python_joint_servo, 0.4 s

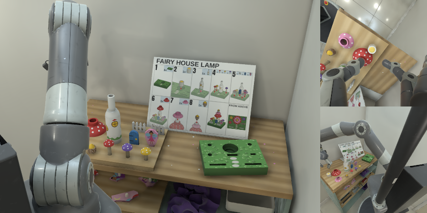R joints -49 41 17 74 -35 79 -21, 394 563 164, 0 0 -100, 42 91 0, 45, tips 0 -35 176, 30 125 157, 0 33 178, -30 125 157. Torso joints 771. Camera -173 -591 828, 57 65 -50, 75 -66 0
arm.servo_j([-0.849, 0.722, 0.304, 1.291, -0.609, 1.376, -0.362])
arm.gripper.move(0.045)
arm.move_thumb(0.000, -0.035, 0.176)
arm.move_index(0.030, 0.125, 0.157)
arm.move_middle(0.000, 0.033, 0.178)
arm.move_ring(-0.030, 0.125, 0.157)
torso.move(0.771)

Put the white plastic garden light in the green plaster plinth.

arm.servo_j([-0.847, 0.709, 0.308, 1.325, -0.600, 1.350, -0.345])
arm.move_thumb(0.000, -0.036, 0.176)
